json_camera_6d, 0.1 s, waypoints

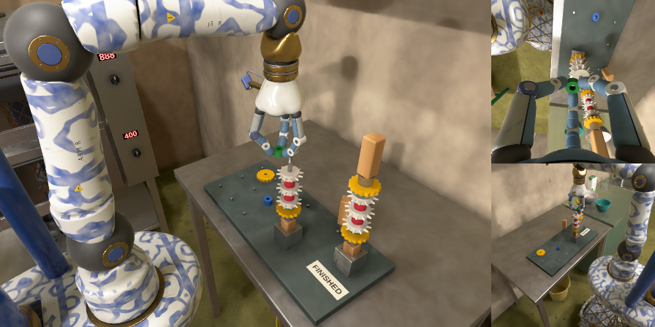R 68 -31 653, 5 81 59, 98 -16 14, 19, tips 0 -18 145, 15 9 144, -16 9 145. Base. Camera 661, -5 -81 -58
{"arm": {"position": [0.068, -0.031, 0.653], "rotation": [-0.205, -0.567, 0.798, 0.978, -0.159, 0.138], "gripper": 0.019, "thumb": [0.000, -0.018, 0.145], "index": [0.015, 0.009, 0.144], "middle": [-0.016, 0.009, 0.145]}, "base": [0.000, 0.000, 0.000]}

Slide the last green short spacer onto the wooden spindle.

{"arm": {"position": [0.090, -0.035, 0.653], "rotation": [-0.263, -0.553, 0.791, 0.964, -0.194, 0.184], "gripper": 0.005, "thumb": [0.000, -0.012, 0.142], "index": [0.007, 0.004, 0.140], "middle": [-0.009, 0.004, 0.141]}, "base": [0.001, 0.000, 0.001]}
